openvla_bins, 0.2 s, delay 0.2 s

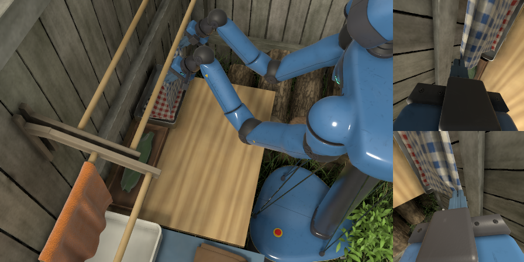R -59 -369 1568, -62 24 75, -74 -51 -44, 2. L -113 -208 1470, -62 24 74, 73 52 44, 2. Base. Camera 1423, -5 -53 -85

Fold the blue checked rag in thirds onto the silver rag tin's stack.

128 131 133 128 128 128 0 129 131 133 128 128 128 0 128 128 128
